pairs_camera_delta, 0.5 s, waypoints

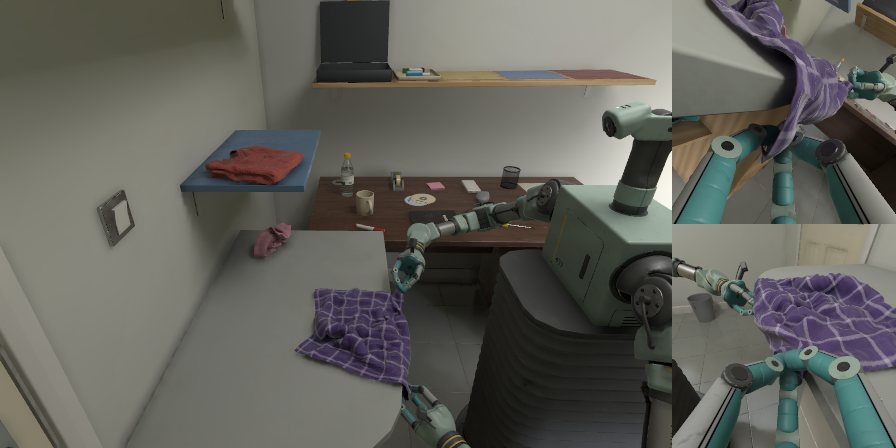R 203 196 1172, -35 65 -67, -77 20 60, 0, tips 0 -1 146, 8 3 143, -5 9 147. L 175 408 955, -43 -39 81, 39 -89 -22, 0, tips 0 3 148, 9 -7 148, -6 -5 148. Base. Camera 1543, -2 -88 -48

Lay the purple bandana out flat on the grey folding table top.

R: position x=+7 y=-9 z=-4 rotation rx=-0.7 ry=+1.1 rz=-0.9 grip=+28 thumb thumb_x=+0 thumb_y=+25 thumb_z=-18 index index_x=-23 index_y=-11 index_z=-17 middle middle_x=+28 middle_y=-22 middle_z=-26 | L: position x=+40 y=-18 z=-14 rotation rx=+8.4 ry=+12.4 rz=-17.3 grip=+37 thumb thumb_x=+0 thumb_y=-27 thumb_z=-19 index index_x=-31 index_y=+20 index_z=-27 middle middle_x=+31 middle_y=+19 middle_z=-29 | base forward=+0 left=+0 turn_left=+0.0
